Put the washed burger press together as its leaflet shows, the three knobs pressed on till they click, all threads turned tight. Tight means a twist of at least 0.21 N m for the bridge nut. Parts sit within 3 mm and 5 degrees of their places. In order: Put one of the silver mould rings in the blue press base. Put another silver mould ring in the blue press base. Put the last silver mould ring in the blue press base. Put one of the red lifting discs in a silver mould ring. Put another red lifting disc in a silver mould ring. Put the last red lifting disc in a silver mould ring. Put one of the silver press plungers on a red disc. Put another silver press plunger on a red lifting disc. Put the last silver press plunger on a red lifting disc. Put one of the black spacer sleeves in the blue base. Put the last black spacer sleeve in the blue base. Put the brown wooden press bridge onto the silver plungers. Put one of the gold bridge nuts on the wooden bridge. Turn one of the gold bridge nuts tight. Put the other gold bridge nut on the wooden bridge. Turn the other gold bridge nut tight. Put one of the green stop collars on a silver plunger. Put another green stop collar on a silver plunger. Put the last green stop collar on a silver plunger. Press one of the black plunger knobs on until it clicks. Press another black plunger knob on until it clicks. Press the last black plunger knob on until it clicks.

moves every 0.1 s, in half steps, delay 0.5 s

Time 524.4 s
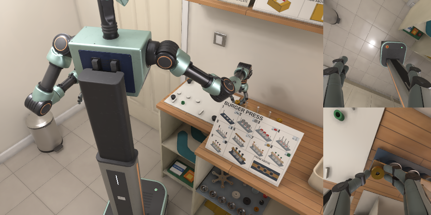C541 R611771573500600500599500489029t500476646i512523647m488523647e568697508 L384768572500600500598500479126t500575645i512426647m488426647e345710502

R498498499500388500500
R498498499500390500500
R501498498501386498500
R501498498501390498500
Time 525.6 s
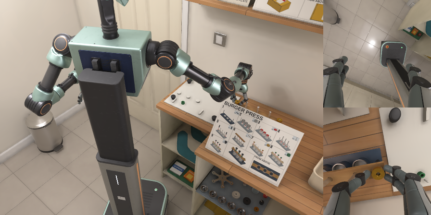C541 R612771572500600500424500566030t500476646i512523647m488523647e568697508 L384768572500600500598500479126t500575645i512426647m488426647e345710502

R497498501500390500500t500506500m500495500
R496498500500424500500t500501500i500494500m500495500
Rt500505498i500497499m500498499
R498498499501526498500t500510496i500494497m500495498
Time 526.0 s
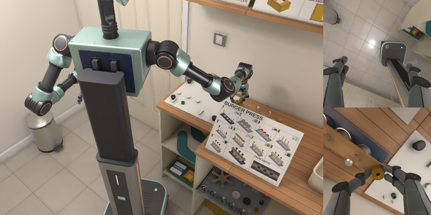C541 R612771573500600500400500498030t500476646i512523647m488523647e568697508 L384768572500600500598500479126t500575645i512426647m488426647e345710502

R499498497501578498500t500516494i500491496m500492497
R499498497500606500500i500490496m500490496
R498496496500610500500m500490497
R497496498500610500500
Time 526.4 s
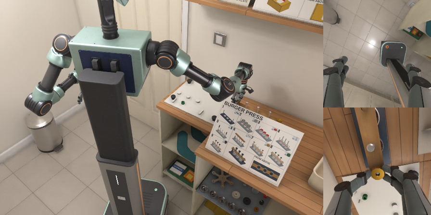C541 R612771573500600500428500430023t500479647i512519647m488519647e568697508 L384768572500600500598500479126t500575645i512426647m488426647e345710502

R497498498500614500500
R497496498500612500500
R497496498500612500500
R498498499501614498500
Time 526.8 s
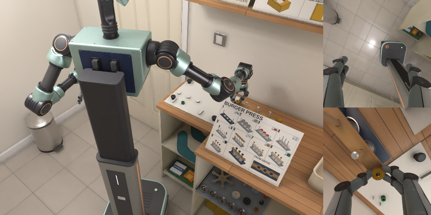C541 R612771573500600500404500471020t500481646i512518646m488519646e568697508 L384768572500600500598500479126t500575645i512426647m488426647e345710502

R498496499501614498500
R497496498500612500500
R498498499502614501500
R498498499500612500500
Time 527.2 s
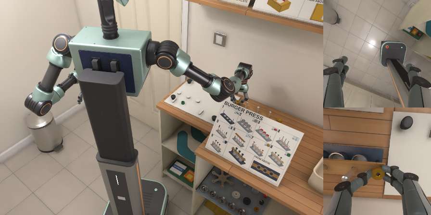C541 R612771572500600500420500560020t500481646i512518646m488519646e568697508 L384768572500600500598500479126t500575645i512426647m488426647e345710502

R498496499500612500500
R498496499501612498500
R498498499501614498500
R498498499500614500500
